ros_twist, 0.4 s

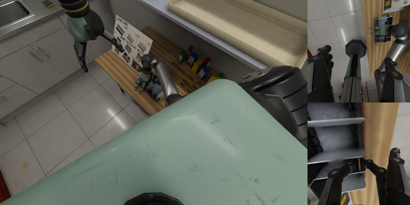R 551 -231 64, -3 13 -99, -24 96 13, 0, tips 0 -9 145, 23 84 143, 0 8 146, -23 87 141. L 484 -39 503, 0 0 -100, 0 -100 0, 126, tips 0 76 145, 23 -74 147, 0 -74 147, -23 -74 147. Base. Head -31 66. Camera 107 -32 820, 35 -21 -91, -52 -86 0

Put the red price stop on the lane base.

right_twist: {linear: {x: 0.000, y: 0.001, z: -0.023}, angular: {x: 0.00, y: 0.00, z: 0.00}}
right_gripper: {position: 0.000}
right_thumb: {thumb_x: 0.000, thumb_y: 0.000, thumb_z: 0.000}
right_index: {index_x: 0.000, index_y: 0.000, index_z: 0.000}
right_middle: {middle_x: 0.000, middle_y: 0.000, middle_z: 0.000}
right_ring: {ring_x: 0.000, ring_y: 0.000, ring_z: 0.000}
left_twist: {linear: {x: 0.000, y: 0.000, z: 0.000}, angular: {x: 0.00, y: 0.00, z: 0.00}}
left_gripper: {position: 0.126}
left_thumb: {thumb_x: 0.000, thumb_y: 0.000, thumb_z: 0.000}
left_index: {index_x: 0.000, index_y: 0.000, index_z: 0.000}
left_middle: {middle_x: 0.000, middle_y: 0.000, middle_z: 0.000}
left_ring: {ring_x: 0.000, ring_y: 0.000, ring_z: 0.000}
cmd_vel: {linear: {x: 0.000, y: 0.000}, angular: {z: 0.000}}
head: {pan: 0.00, tilt: 0.00}
